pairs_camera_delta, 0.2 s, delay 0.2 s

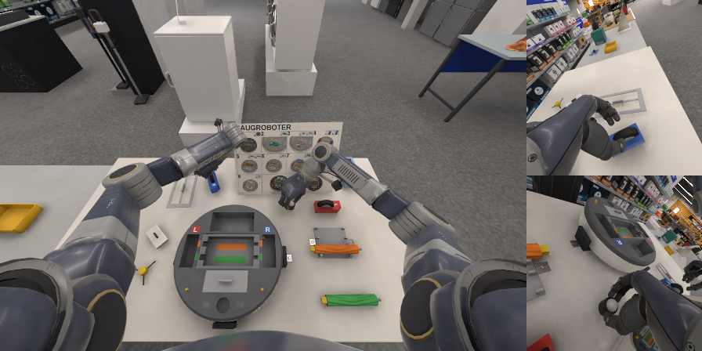R 112 108 698, 0 61 79, -87 39 -30, 26, tips 15 27 124, 24 68 125, 6 68 125, -10 40 62, -21 40 56. L -227 -23 735, -11 40 91, 92 -30 24, 32, tips 15 -23 125, 24 -70 125, 7 -70 125, -10 -40 66, -22 -39 60. Base. Head 0 52. Camera 665, 0 -61 -79

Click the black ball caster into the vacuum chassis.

R: position x=-26 y=-14 z=-80 rotation rx=-0.4 ry=-3.1 rz=-3.9 grip=-15 thumb thumb_x=+2 thumb_y=+20 thumb_z=-6 index index_x=-2 index_y=-10 index_z=-2 middle middle_x=-1 middle_y=-10 middle_z=-3 ring ring_x=+0 ring_y=+1 ring_z=-4 little little_x=+0 little_y=+1 little_z=-3 | L: position x=+0 y=+0 z=+0 grip=-1 thumb thumb_x=+0 thumb_y=+0 thumb_z=+0 index index_x=+0 index_y=+0 index_z=+0 middle middle_x=+0 middle_y=+0 middle_z=+0 ring ring_x=+0 ring_y=+0 ring_z=+0 little little_x=+0 little_y=+0 little_z=-1 | base forward=+0 left=+0 turn_left=+0.0
